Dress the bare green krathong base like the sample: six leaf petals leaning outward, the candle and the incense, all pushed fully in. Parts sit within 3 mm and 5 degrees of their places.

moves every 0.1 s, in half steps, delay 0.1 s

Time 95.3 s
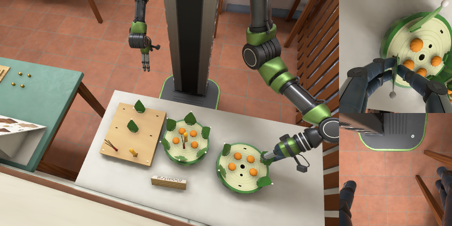C564 R447742455500600501485501401126t500425646i512574647m488574647e454637507 L575703296470595493408469474000t500509644i512493646m488492646e569654381

Lt500477488m500523487
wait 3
L499498501
hold
hold
L497508503499500501500
L497516503
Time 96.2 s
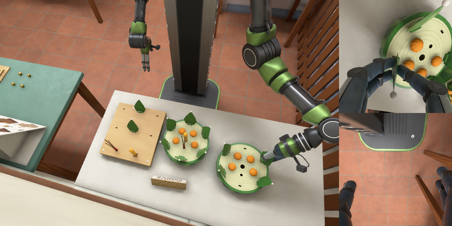C564 R447742455500600501484501401126t500425646i512574647m488574647e454637507 L575703296470595493408469474000t500509645i512493646m488492646e569654381

L497522503499500504500
L499522501
L499518501
L499514501499502501500t500482491i500517492m500517491
L499506501t500494498i500506498m500506498
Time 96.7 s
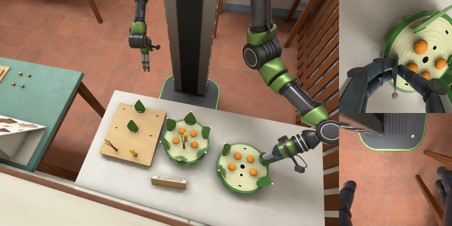C564 R447742455500600501485501401126t500425646i512574647m488574647e454637507 L575707296468594492409467475000t500509645i512493646m488492646e570653381

L496502502t500501500i500499500m500499500
L496502502t500502500i500498500m500498500
Lt500503500i500497500m500497500
Lt500504500i500496500m500496500
Lt500511500i500488500m500490500
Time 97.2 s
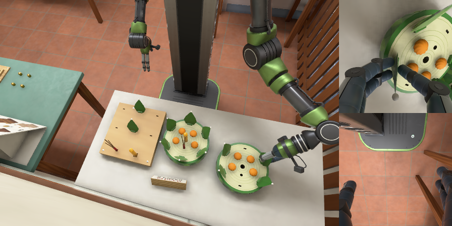C564 R447742455500600501484501401126t500425646i512574647m488574647e454637507 L575708296468594492409467475007t500513645i512490647m488489646e570653381

Lt500509500i500490500
hold
hold
L510464504
L523430507497500497500
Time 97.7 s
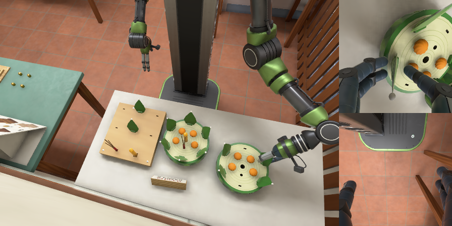C564 R447742455500600501484501401126t500425646i512574647m488574647e454637507 L575708296468594492409467475026t500522645i512479647m488480646e570653381

L532398515482508490500
L529394521468520482500
L512408522452530473500
L491428519443538468500
L468446514440542465500
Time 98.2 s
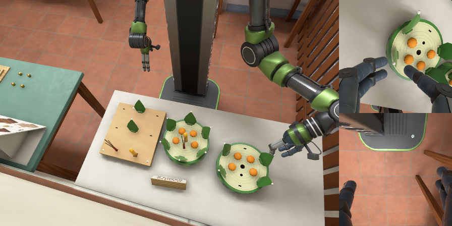C564 R447742455500600501484501401126t500425646i512574647m488574647e454637507 L580688299477594476404474492026t500522645i512479647m488480646e569655386

L452456511443546465500
L441464509446550465500
L435470506447552463500
L430474506450554463500
L427476507454556461500
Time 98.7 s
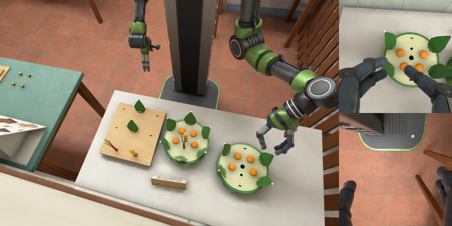C564 R447742455500600501485501401126t500425646i512574647m488574647e454637507 L570679300487582444405507532026t500522645i512479647m488480646e560660398

L424476507457558461500
L423478508458558460500
L418478510461560460500
L418478510462560458500
L416478510464562457500
